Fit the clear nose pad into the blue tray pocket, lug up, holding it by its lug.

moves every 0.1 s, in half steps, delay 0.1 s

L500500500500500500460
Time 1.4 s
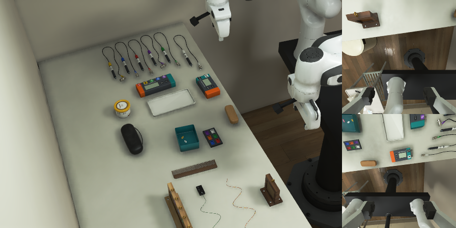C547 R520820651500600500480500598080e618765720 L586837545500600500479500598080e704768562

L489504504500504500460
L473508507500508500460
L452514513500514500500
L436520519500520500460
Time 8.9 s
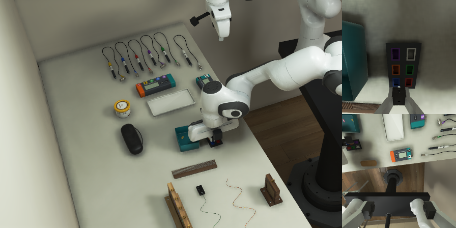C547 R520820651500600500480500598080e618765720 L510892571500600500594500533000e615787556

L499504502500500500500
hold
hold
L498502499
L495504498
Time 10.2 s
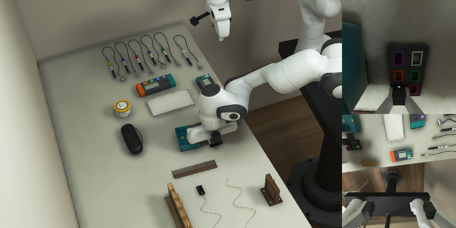C547 R520820651500600500480500598080e618765720 L508895571500600500595500532000e613789555

hold
hold
L500500500500500500507
hold
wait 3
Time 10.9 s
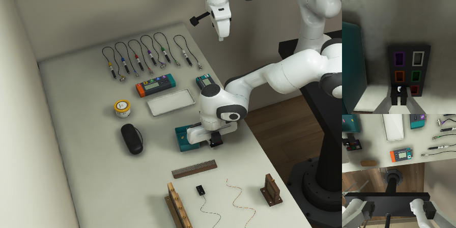C547 R520820651500600500480500598080e618765720 L508895571500600500595500532005e613789555

hold
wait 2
L500484500500500500525
L500466500
L500446500
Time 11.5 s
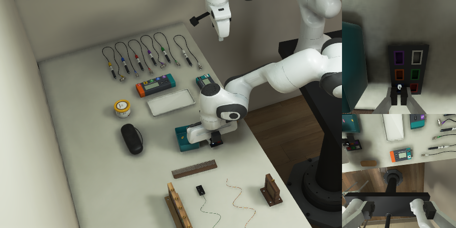C547 R520820651500600500480500598080e618765720 L508891571500600500595500532005e614788555

L500434500
L498428499
L498434499
L501452498
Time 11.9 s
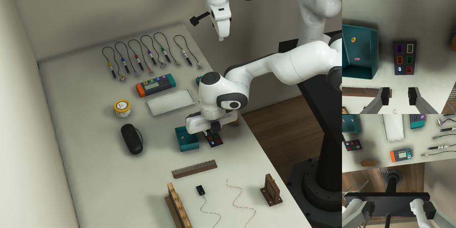C547 R520820651500600500480500598080e618765720 L508875571500600500595500532030e619783556

L501468498
L500484500
L500496500
hold
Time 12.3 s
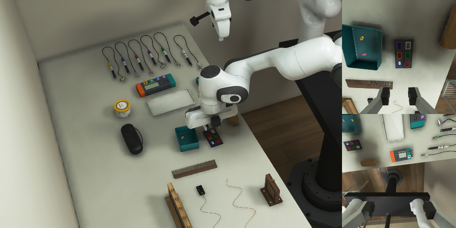C547 R520820651500600500480500598080e618765720 L508872571500600500595500532030e621782556

hold
hold
hold
hold
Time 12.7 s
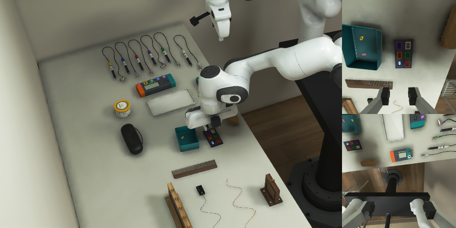C547 R520820651500600500480500598080e618765720 L508872571500600500595500532030e621782556

hold
hold
hold
hold
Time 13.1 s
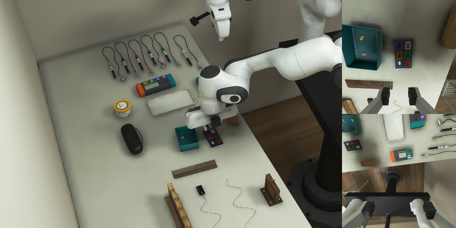C547 R520820651500600500480500598080e618765720 L508872571500600500595500532030e621782556

done
